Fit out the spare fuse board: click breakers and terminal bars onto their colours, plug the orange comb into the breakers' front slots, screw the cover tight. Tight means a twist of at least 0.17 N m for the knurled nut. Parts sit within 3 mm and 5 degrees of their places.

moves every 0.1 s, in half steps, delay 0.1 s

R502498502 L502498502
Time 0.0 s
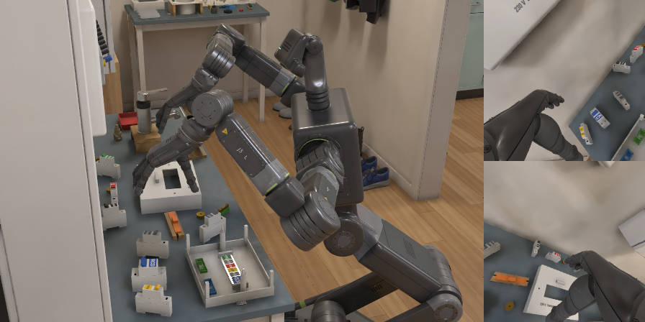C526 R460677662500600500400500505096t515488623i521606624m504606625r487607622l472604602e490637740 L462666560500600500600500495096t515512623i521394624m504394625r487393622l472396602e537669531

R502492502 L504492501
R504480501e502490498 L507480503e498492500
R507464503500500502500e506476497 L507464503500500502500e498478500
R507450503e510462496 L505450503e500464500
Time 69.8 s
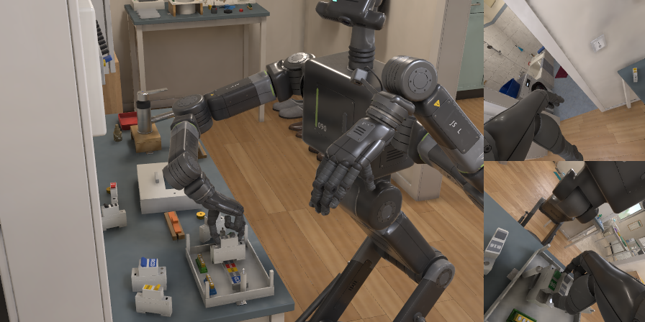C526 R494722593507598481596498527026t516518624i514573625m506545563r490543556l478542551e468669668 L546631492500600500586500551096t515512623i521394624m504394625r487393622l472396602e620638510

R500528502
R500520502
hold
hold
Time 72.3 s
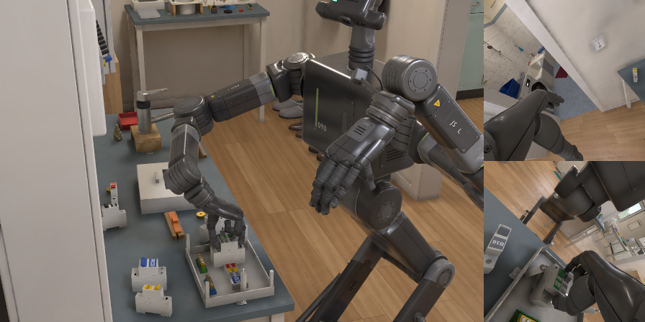C526 R494724593507598480596498527030t516516624i515576625m506545563r490543556l478542551e468670668 L546631492500600500586500551096t515512623i521394624m504394625r487393622l472396602e620638510

R477422522502512498500t500494500i500506500m500499506r500498507l501498505
R455418542506524497500t500497500i500504500m500500506l500499503e479458554
R430440563507538495500m500500506r500500503l501498505e481468580
R412468576509548492500m500499505r500500502e488478597
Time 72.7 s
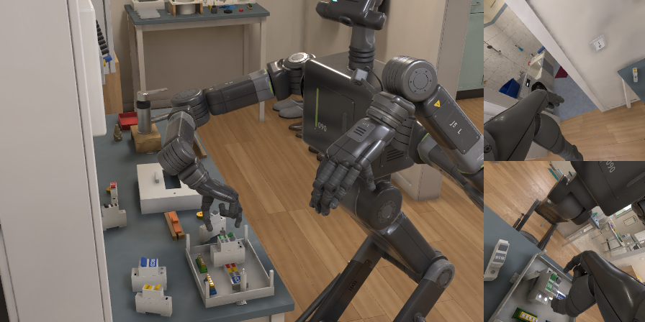C526 R488709599506598482599497516038t515510624i515583625m506544569r490540562l478540555e464662678 L546631492500600501586500551096t515512623i521394624m504394625r487393622l472396602e620638510

R403492586509554492500r500500502l501499503e496490604
R401498586509554494500m500500502l500500502e503490599
R403500586509554494500r500500502e507492590
R403498584510554496500r500500502l500500501e512490583
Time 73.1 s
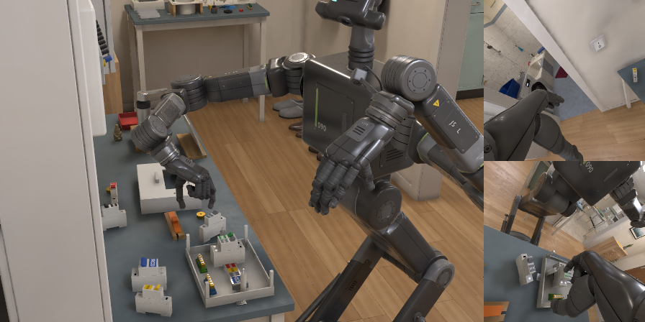C526 R468707615505599486597492479039t515510624i515583625m506543574r490540564l479539559e465660698 L545630492500600500586500551096t515512623i521394624m504394625r487393622l472396602e620638510

R403500584510554496500e513488573
R403498584508554497500e516488566
R403498584508554499500e514484556
R401498586508554499500
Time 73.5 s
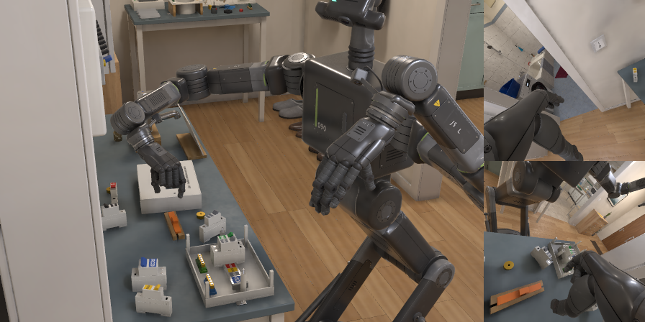C526 R448707632503599490582492443039t515510624i515583625m506544574r490540566l478539559e468657712 L546631492500600500586500551096t515512623i521394624m504394625r487393622l472396602e620638510

R403498584508552499500
R401500584508554499500
R403500584508554501500
R405500583509554503500
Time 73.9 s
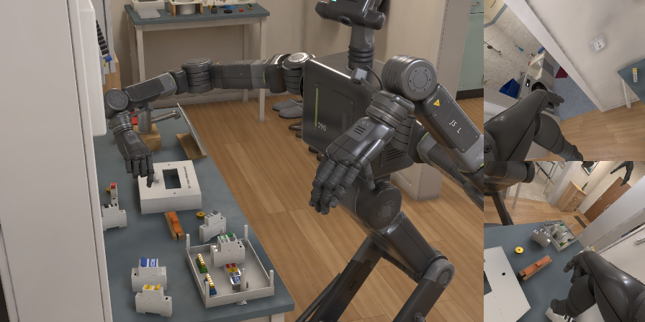C526 R428707650502600495555494416039t515510624i515583625m506544574r490540566l478539559e470656719 L546630492500600500586500551096t515512623i521394624m504394625r487393622l472396602e620638510

R410506579507552503500e502488512
R421518569507546503500
R443532548504532501500
R470540526502516502500
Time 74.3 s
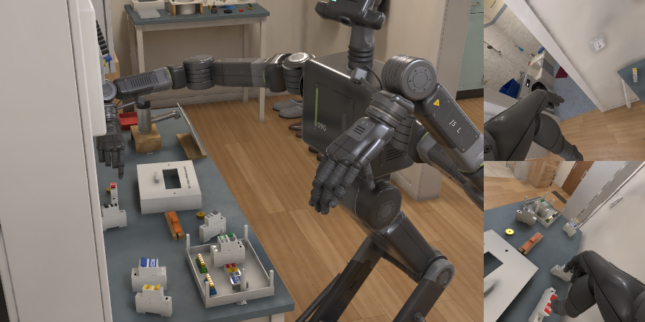C526 R410709665500600499523499403039t515510624i515583625m506544574r490540566l478539559e470655720 L546630492500600500586500551096t515512623i521394624m504394625r487393622l472396602e620638510

R490528510502506502500
R498510502
R502500500
hold
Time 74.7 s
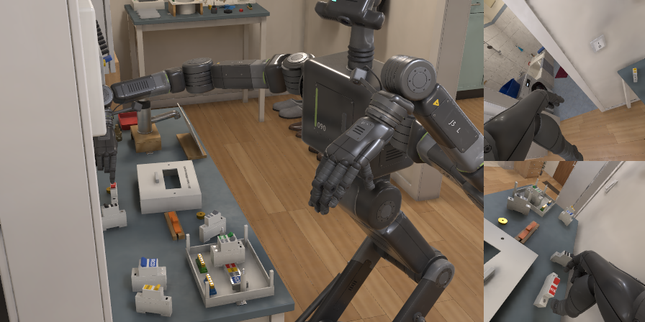C526 R408714667500600500518500402039t515510624i515583625m506544574r490540566l478539559e470657719 L545631492500600500586500551096t515512623i521394624m504394625r487393622l472396602e620638510

hold
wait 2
R502500498
hold
hold
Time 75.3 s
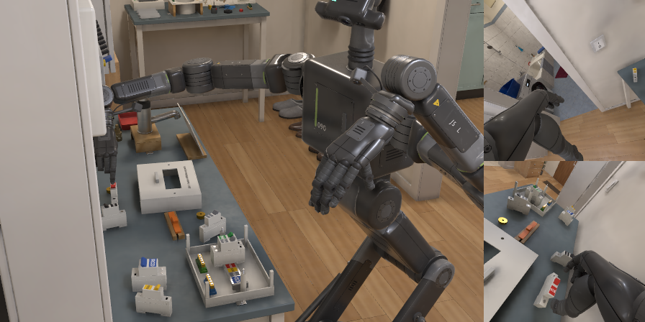C526 R408715667500600500519500402039t515510624i515583625m506544574r490540566l478539559e470657719 L546630492500600500586500551096t515512623i521394624m504394625r487393622l472396602e620638510

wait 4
R502516500
R502534500
R500542500
R500536500
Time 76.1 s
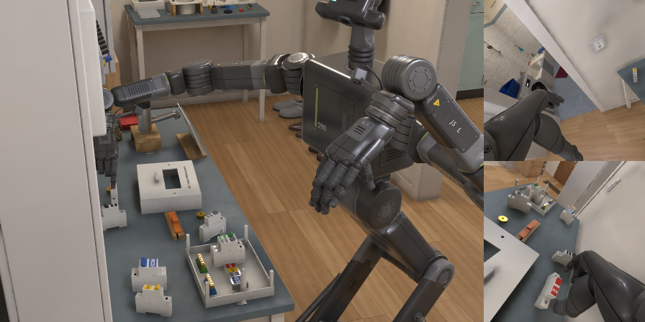C526 R408719666500600500519500402039t515510624i515583625m506544574r490540566l478539559e470659717 L546630492500600500586500551096t515512623i521394624m504394625r487393622l472396602e620638510

R502530500
R502522500
R500512502
hold
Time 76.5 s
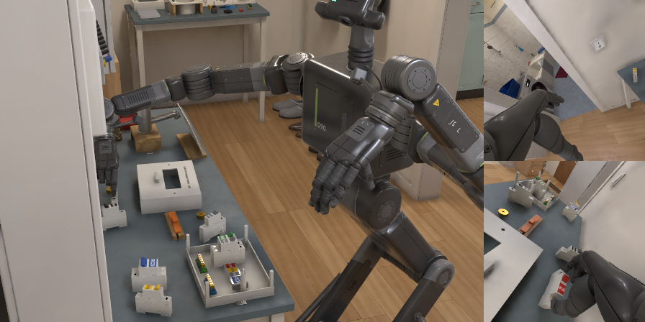C526 R408725666500600500519500402039t515510624i515583625m506544574r490540566l478539559e470662716 L546630492500600500586500551096t515512623i521394624m504394625r487393622l472396602e620638510

hold
Rt499503500i500497500
Rt499505500i500495500
hold
Rt500504500i500495500
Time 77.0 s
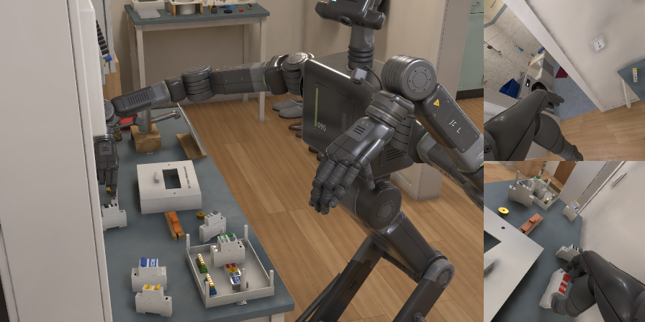C526 R408725667500600500519500402034t515513624i515580625m506544574r490540566l478539559e470662716 L546630492500600500586500551096t515512623i521394624m504394625r487393622l472396602e620638510

Rt500504500i500495500
hold
Rt500499500i500499500
Rt501504499i501494499m500500499r500500499
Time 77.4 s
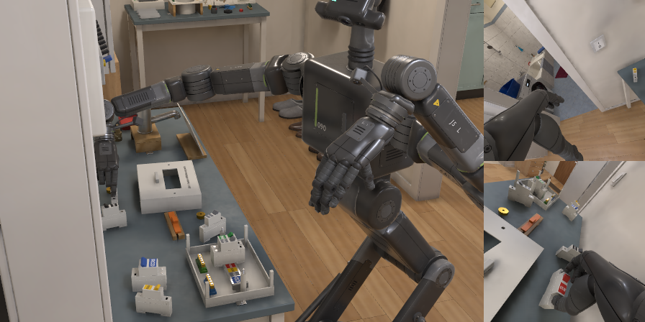C526 R408725666500600500519500402029t515516624i515576625m506544574r490540566l478539559e470662716 L546631492500600500586500551096t515512623i521394624m504394625r487393622l472396602e620638510

Rt501511498i501488498m500500497r500500497l500500498
Rt502518497i502482496l501500497
R502494500t501517497m500500497r500500497
R502476500t501518497i502483496m500500497r500500497l501501497
R500456500m500500497r500500497
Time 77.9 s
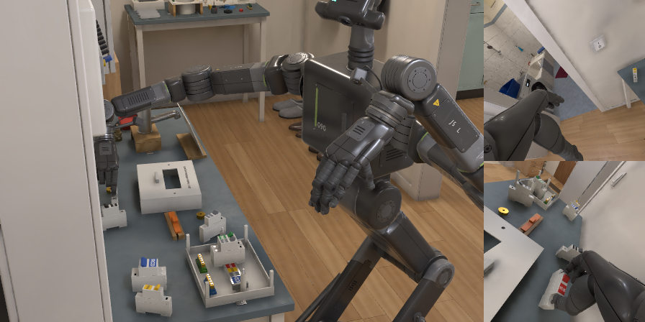C526 R408725666500600500519500402025t515518624i515573625m506544571r490540563l479539557e470661716 L545631492500600500586500551096t515512623i521394624m504394625r487393622l472396602e620638510

R500448502m500500497r500500497l500500498
R502452502m500500497r500500497l500500498
R502470500
Rm500500497r500501497l500501498
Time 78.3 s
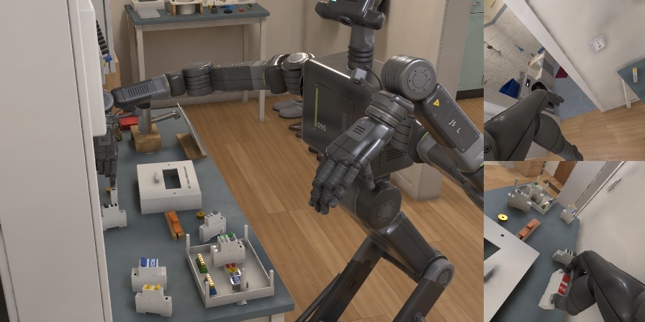C526 R408717667500600500519500402025t515518624i515573625m506544567r490540560l479540554e470658718 L546630492500600500586500551096t515512623i521394624m504394625r487393622l472396602e620638510

R502498500500500498500
Rm500500497l500501498e498490498
hold
Rm500501498r499501499l500501499
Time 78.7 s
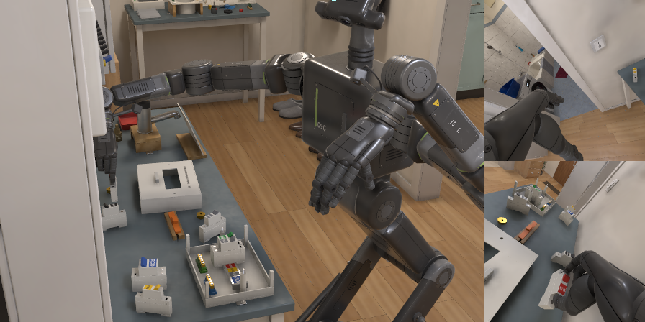C526 R408715666500600500519500402025t515518624i515573625m506544564r490541557l478541552e470657718 L545630492500600500586500551096t515512623i521394624m504394625r487393622l472396602e620638510

hold
R500484502
R500458502
R517436493498494502500
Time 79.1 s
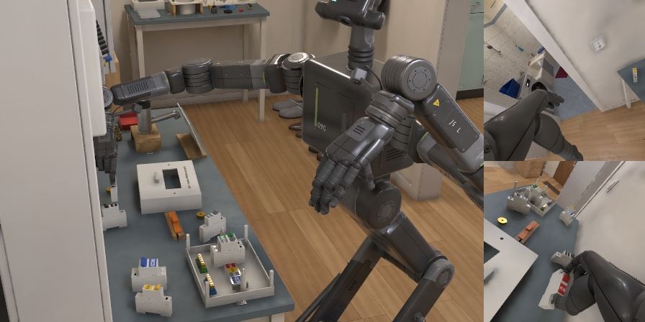C526 R408714666500600500518500402026t515518624i515573625m506545562r490542556l478542551e470655719 L545631492500600500586500551096t515512623i521394624m504394625r487393622l472396602e620638510

R549430477500484500500
R581442462500474500500
R603462452500464500500
R615480448500460500500
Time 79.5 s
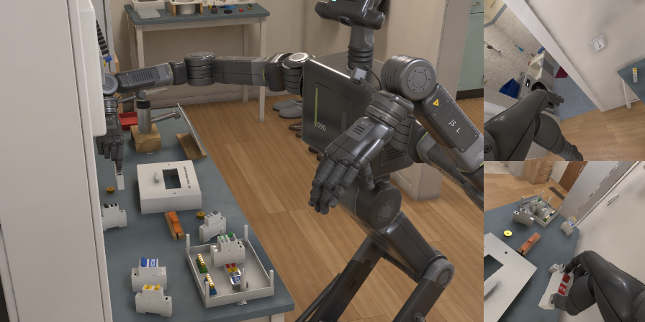C526 R419702661500600500531500405026t515518624i515573625m506545562r490542556l478542551e473652725 L546630492500600500586500551096t515512623i521394624m504394625r487393622l472396602e620638510

R618488445500460498500
R618490443498460498500e503498506
R618490441498458498500e497494496
R615486437500456498500
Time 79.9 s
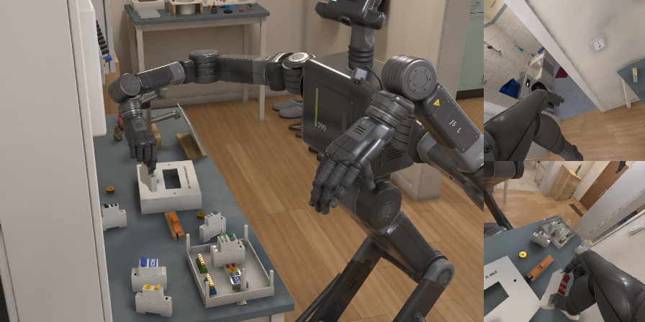C526 R439700651499600500553500415026t515518624i515573625m506545562r490542556l478542551e474652727 L546630492500600500586500551096t515512623i521394624m504394625r487393622l472396602e620638510

R614488434500454498500
R607486429500454500500
R604486423500452498500
R595484417500450498500e466506410
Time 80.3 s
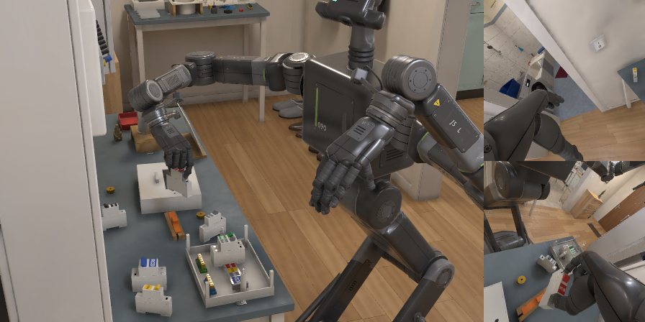C526 R462697638499600500577500436026t515518624i515573625m506545562r490542556l478542551e470652721 L546630492500600500586500551096t515512623i521394624m504394625r487393622l472396602e620638510

R590484409498446498500e464498388
R582484400498444500500
R571484394500444500500
R564482387500442500500
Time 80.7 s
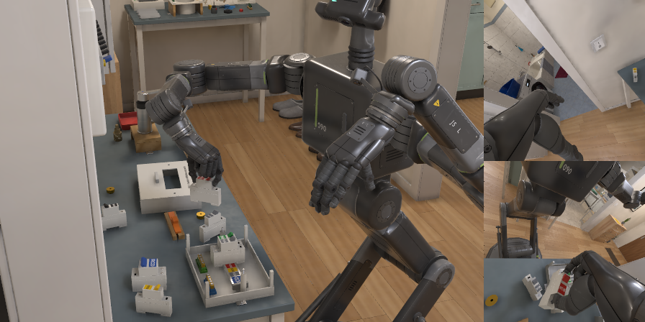C526 R482694616500600499597500474026t515518624i515573625m506545562r490542556l478542551e463653691 L546631492500600500586500551096t515512623i521394624m504394625r487393622l472396602e619638510

R555482387500442500500e511488332
R550486392498444500500e527486337
R544494405498450500500e536486358
R533516433498464500500
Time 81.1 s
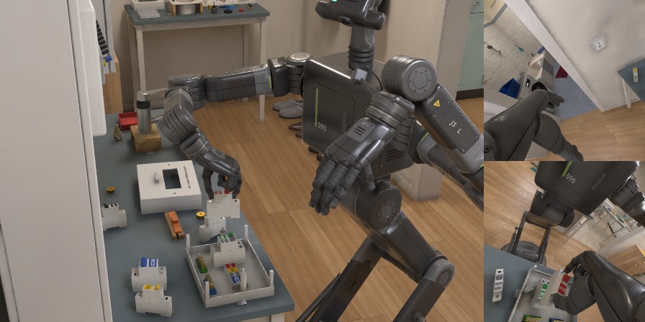C526 R493692593500600500599500514026t515518624i515573625m506545562r490542556l478542551e467651659 L546631492500600500586500551096t515512623i521394624m504394625r487393622l472396602e620638510

R518540464498478500500
R505560491
R501566504
R499566506500500502500
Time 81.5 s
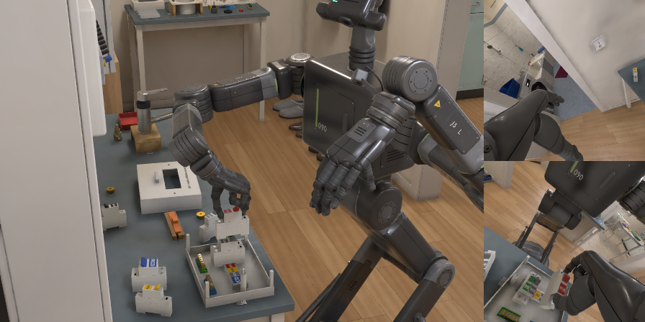C526 R496701586500600499596500527026t515518624i515573625m506545562r490542556l478542551e470657652 L546631492500600500586500551096t515512623i521394624m504394625r487393622l472396602e619638510

R499566508e506528501
R501562506e506526501
R499550506498500500500e505522503
R501534506
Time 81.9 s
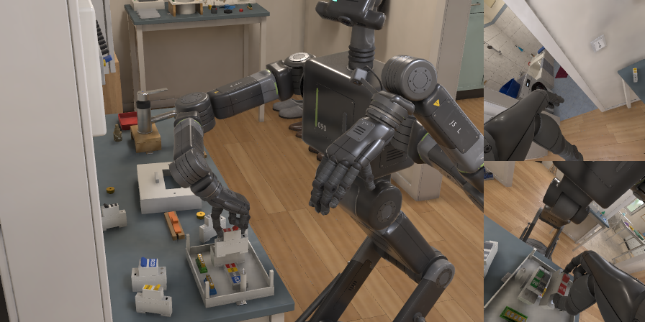C526 R496714587500600500596500528026t515518624i515573625m506545562r490542556l478542551e471662652 L546631492500600500586500551096t515512623i521394624m504394625r487393622l472396602e620638510

R499514504
hold
hold
hold
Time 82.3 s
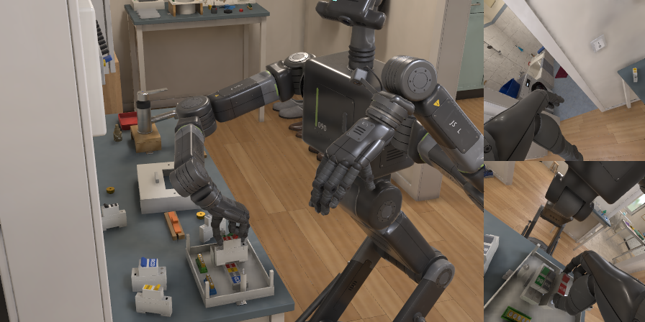C526 R496718587500600499596500528026t515518624i515573625m506545562r490542556l478542551e472663653 L546631492500600500586500551096t515512623i521394624m504394625r487393622l472396602e620638510

hold
R501496504
hold
R499496506
hold
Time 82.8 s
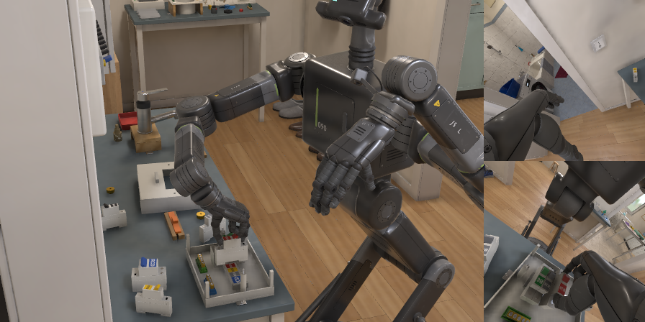C526 R496718587500600499596500528026t515518624i515573625m506545562r490542556l478542551e471663653 L546631492500600500586500551096t515512623i521394624m504394625r487393622l472396602e620638510

hold
hold
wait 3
R501510506
R499522508
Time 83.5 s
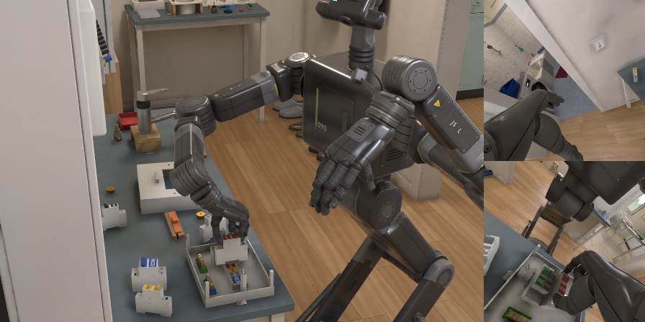C526 R496718588500600499596500528026t515518624i515573625m506545562r490542556l478542551e471664653 L546631492500600500586500551096t515512623i521394624m504394625r487393622l472396602e620638510

R499528508
R499526506500500502500
R501526504
R500526502
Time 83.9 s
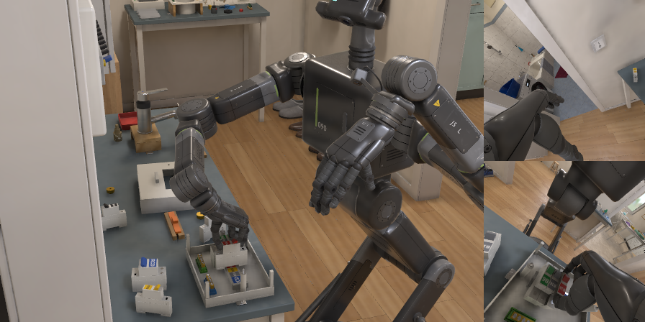C526 R496723589499600500596501528026t515518624i515573625m506545562r490542556l478542551e472666654 L546631492500600500586500551096t515512623i521394624m504394625r487393622l472396602e620638510

R500520502
R501518504
hold
hold
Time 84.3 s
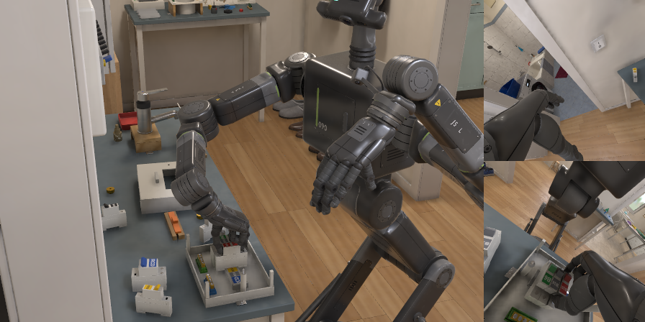C526 R496725588499600499596501528025t515518624i515572625m506545562r490542556l478542551e473667653 L546631492500600500586500551096t515512623i521394624m504394625r487393622l472396602e620638510

hold
R499524504
R499534504
R499536504
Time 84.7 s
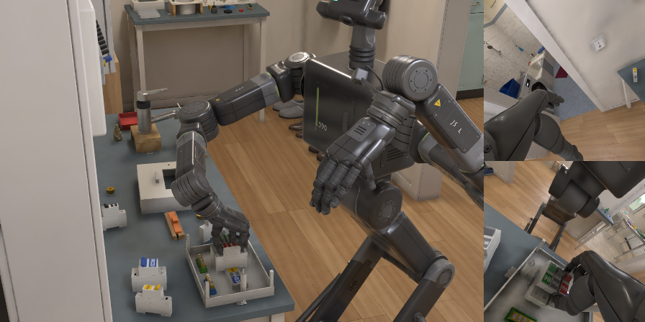C526 R496725588499600499596501528026t515517624i516571624m506545562r490542556l478542551e473668653 L546630492500600500586500551096t515512623i521394624m504394625r487393622l472396602e620638510

hold
R498520502
R496504503e496496501
R496494503e496492501
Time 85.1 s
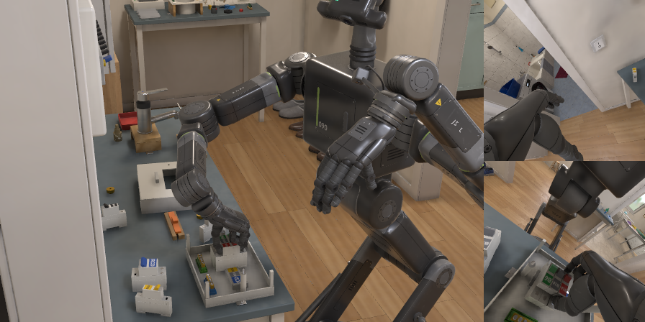C526 R496725589499600500596501528026t515517624i516571624m506545562r490542556l478542551e472667653 L546631492500600500586500551096t515512623i521394624m504394625r487393622l472396602e620638510

R498488502e496490503
hold
Rt501516497i502482496r500501499
hold
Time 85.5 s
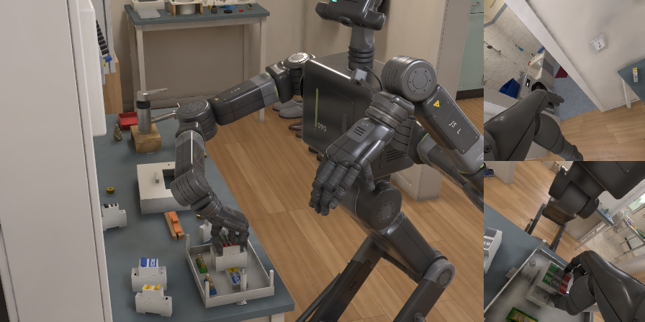C526 R496725589499600500596501528026t515518624i516573625m506545562r490542556l478542551e472667654 L546631492500600500586500551096t515512623i521394624m504394625r487393622l472396602e619638510

hold
Rt501513498i501487497
R500494502t500504499i500496499
R500496502t500499500i500501500
Rt500499500i500501500
Rt500498500i500502500
R500494502t500498500i500502500
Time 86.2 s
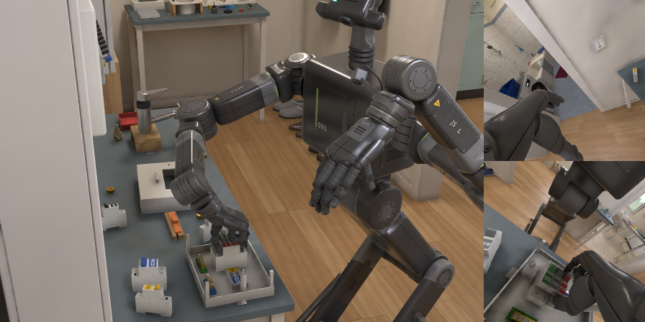C526 R496724588499600500596501528029t515516624i516575625m506545562r490543556l478542551e472666654 L546631492500600500586500551096t515512623i521394624m504394625r487393622l472396602e620638510

R501474504t500495500i500505500m500499502r500499502l500499501
R501450504t500496500i500505500m500499506l500500503
R501426504t500498500m500499509r500500505l500499504
R502414502m500499507r500499504l501497504
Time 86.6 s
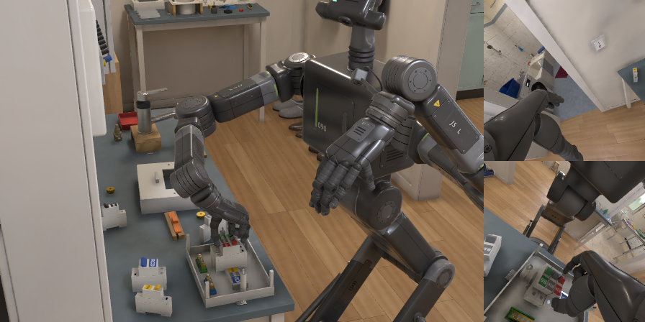C526 R496718589499600500596501528035t515512624i515579625m506544566r490542557l478541553e471664654 L546631492500600500586500551096t515512623i521394624m504394625r487393622l472396602e620638510

R500424502m500500506r500499507l501498505e492458499
R500444502l500500503
R501470504i499501500r500499504l500500503
Rm500500501r500500502
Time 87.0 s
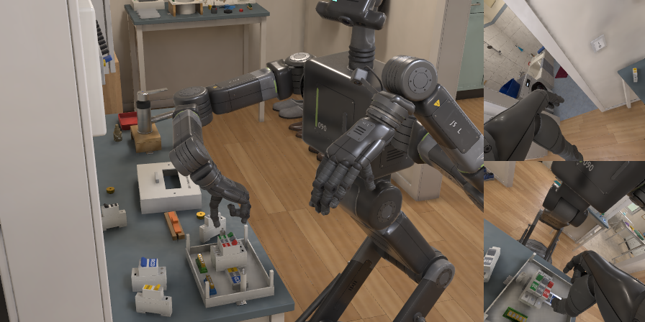C526 R496704588499600500596501528035t515512624i515580625m506544574r490540565l478540558e469656654 L546631492500600500586500551096t515512623i521394624m504394625r487393622l472396602e620638510

Ri500501500
Rl501500501
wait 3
R500500502
hold
hold
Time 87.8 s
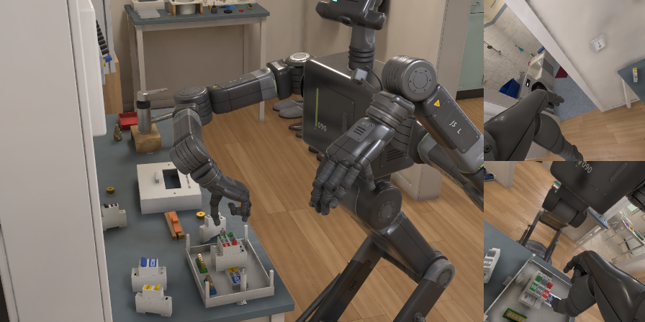C526 R496704588499600500596501528035t515512624i515581625m506543574r490541566l479539560e469656654 L546631492500600500586500551096t515512623i521394624m504394625r487393622l472396602e620638510

hold
B499503500
B496513500
B492526501
B488538501
